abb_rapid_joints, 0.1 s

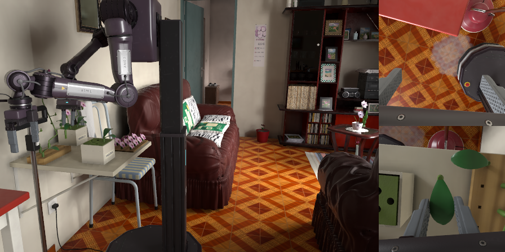R joints 80 35 -121 92 -41 -1 55, 448 -114 196, 0 26 -97, 100 0 0, 33. L joints -5 -3 37 110 3 -104 -40, 342 439 254, 0 0 -100, 0 -100 0, 110. Torso joints 913. Base. Camera -240 1373 542, 4 -97 -23, -100 -4 0
T_ROB_R: MoveAbsJ [80.5,34.7,-121.0,91.6,-41.3,-0.6,55.4], vmax, fine, tool0;
T_ROB_R: g_MoveTo 33.1;
T_ROB_L: MoveAbsJ [-4.9,-3.0,37.4,110.2,2.9,-104.5,-40.3], vmax, fine, tool0;
T_ROB_L: g_MoveTo 110.0;
Set_torso [912.7];
Set_base [0.0,0.0,0.0];

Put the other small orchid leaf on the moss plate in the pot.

T_ROB_R: MoveAbsJ [83.4,33.4,-123.7,92.4,-42.9,3.4,43.3], vmax, fine, tool0;
T_ROB_R: g_MoveTo 31.6;
